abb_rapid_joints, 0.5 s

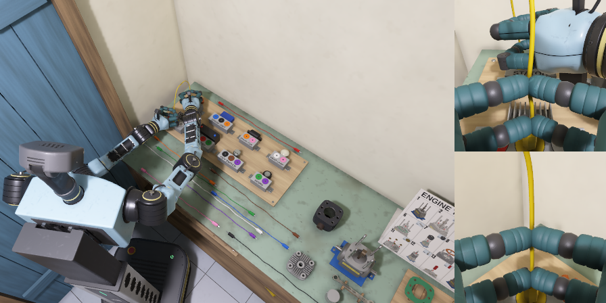R joints 57 15 -56 35 39 2 103, 798 -172 100, 94 26 -20, 27 -96 0, 0, tips 19 -5 110, 19 7 110, -19 6 110, -19 -5 109. L joints 33 -12 -37 59 -17 -17 119, 665 -127 103, 85 -48 -21, -50 -87 0, 0, tips 19 5 110, 19 -7 110, -19 -5 111, -19 6 112. Torso joints 698. Base. Camera -314 -578 1408, 51 11 -85, 16 -99 -3
T_ROB_R: MoveAbsJ [56.6,14.9,-55.9,35.3,38.9,1.7,103.4], vmax, fine, tool0;
T_ROB_R: g_MoveTo 0.0;
T_ROB_R: Set_thumb [18.6,-4.7,109.5];
T_ROB_R: Set_index [18.6,7.2,109.8];
T_ROB_R: Set_middle [-18.6,6.1,109.8];
T_ROB_R: Set_ring [-18.6,-5.3,109.2];
T_ROB_L: MoveAbsJ [33.4,-12.1,-36.8,59.5,-16.8,-17.1,118.5], vmax, fine, tool0;
T_ROB_L: g_MoveTo 0.0;
T_ROB_L: Set_thumb [18.6,4.7,110.2];
T_ROB_L: Set_index [18.6,-7.1,110.5];
T_ROB_L: Set_middle [-18.6,-5.1,110.5];
T_ROB_L: Set_ring [-18.6,6.2,111.6];
Set_torso [698.2];
Set_base [0.0,0.0,0.0];

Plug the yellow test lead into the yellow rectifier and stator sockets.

T_ROB_R: MoveAbsJ [58.2,13.3,-61.1,30.1,40.4,5.0,106.2], vmax, fine, tool0;
T_ROB_R: Set_thumb [18.6,-0.6,106.4];
T_ROB_R: Set_index [18.6,1.0,105.8];
T_ROB_R: Set_middle [-18.6,-0.5,105.7];
T_ROB_R: Set_ring [-18.6,0.9,105.7];
T_ROB_L: MoveAbsJ [34.0,-12.1,-36.9,58.7,-16.4,-17.0,118.5], vmax, fine, tool0;
T_ROB_L: Set_thumb [18.6,-2.3,104.7];
T_ROB_L: Set_index [18.6,4.1,102.1];
T_ROB_L: Set_middle [-18.6,5.9,101.5];
T_ROB_L: Set_ring [-18.6,-5.7,101.6];
Set_torso [697.1];
Set_base [-0.1,-0.1,0.0];
